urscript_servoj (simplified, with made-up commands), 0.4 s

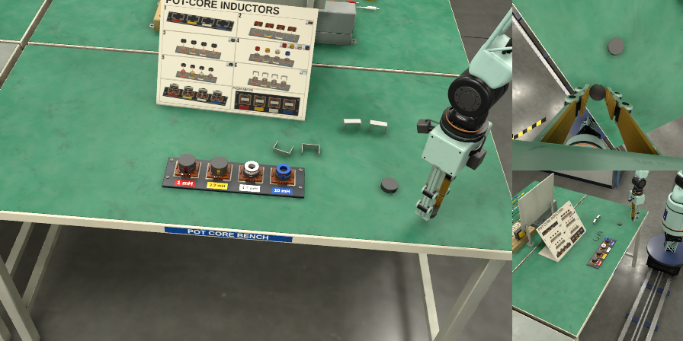R joints -32 28 139 -1 13 1, 453 259 67, 0 0 -100, 52 -86 0, 40. Torso joints 53. Base. Camera -243 921 1065, 65 -22 -73, -27 -96 5
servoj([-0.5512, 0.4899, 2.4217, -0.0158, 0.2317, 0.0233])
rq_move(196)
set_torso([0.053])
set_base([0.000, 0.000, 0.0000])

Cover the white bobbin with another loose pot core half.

servoj([-0.6210, 0.5113, 2.2189, 0.0033, 0.4103, 0.2786])
rq_move(216)
set_base([0.000, 0.000, 0.0001])
